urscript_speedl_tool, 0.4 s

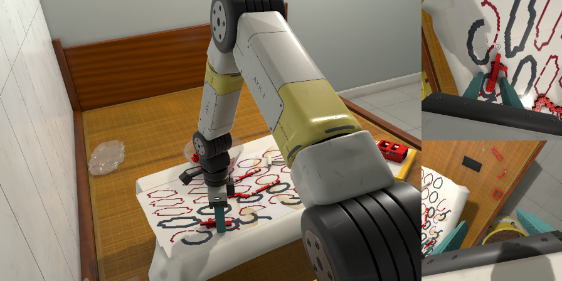R 514 361 743, 0 100 0, 90 0 -43, 110. L -34 703 764, 1 100 0, -2 0 100, 39. Camera 976, -4 50 87, 100 9 0

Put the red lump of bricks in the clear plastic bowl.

speedl(in_tool([0.000, 0.000, 0.000, 0.00, 0.00, 0.00]), a=5) # right
rq_move(0) # right
speedl(in_tool([0.000, 0.000, 0.000, 0.00, 0.00, 0.00]), a=5) # left
rq_move(232) # left
